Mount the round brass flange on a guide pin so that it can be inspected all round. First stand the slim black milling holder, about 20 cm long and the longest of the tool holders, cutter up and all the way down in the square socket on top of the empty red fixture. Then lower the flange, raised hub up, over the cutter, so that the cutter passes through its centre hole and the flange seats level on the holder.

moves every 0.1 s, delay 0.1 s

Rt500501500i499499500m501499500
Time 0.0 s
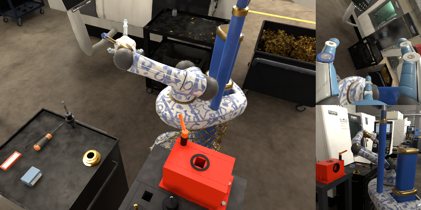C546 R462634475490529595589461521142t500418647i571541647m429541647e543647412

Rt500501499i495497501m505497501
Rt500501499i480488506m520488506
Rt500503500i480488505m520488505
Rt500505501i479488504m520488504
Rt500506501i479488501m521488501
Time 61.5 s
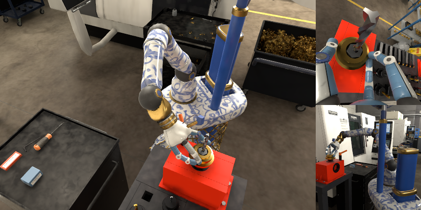C546 R528664345557570457442498419053t500416645i510502647m494506647e499615453

R495496500t500489496i499498499
R489489503500500500500t500489495i499498499
R481481509t500492496
R475475513t500498499
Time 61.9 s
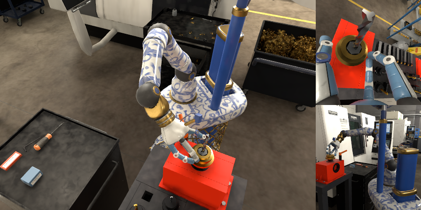C546 R525662346557570457442497419060t500404640i510500646m494506647e499615454

R473471516t500503502
R472470516t500506504
R475473514t500506503
R480478511t500504502
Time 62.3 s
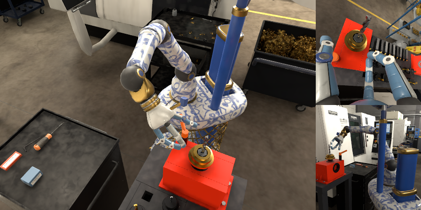C546 R512648353557570456441497419058t500407642i509500646m494506647e497613458

R485484508
R490489505
R495495503
hold
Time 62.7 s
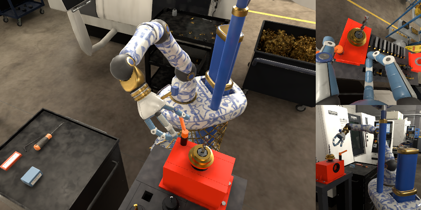C546 R507644355557570456441497419057t500409643i509500646m494506647e497614459

hold
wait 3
R500500499
hold
hold
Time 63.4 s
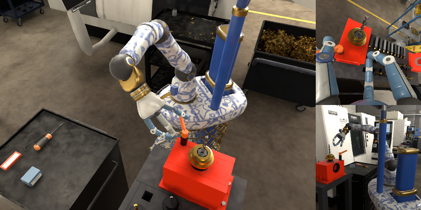C546 R507644355557570457442497419057t500409643i509500646m494506647e496614459

R500499500
hold
hold
hold
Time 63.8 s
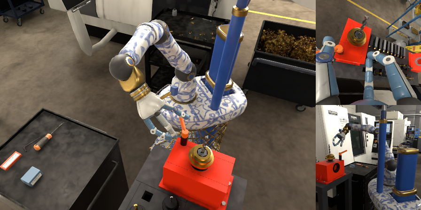C546 R507644355557570457442497419057t500409643i509500646m494506647e496614458

hold
hold
hold
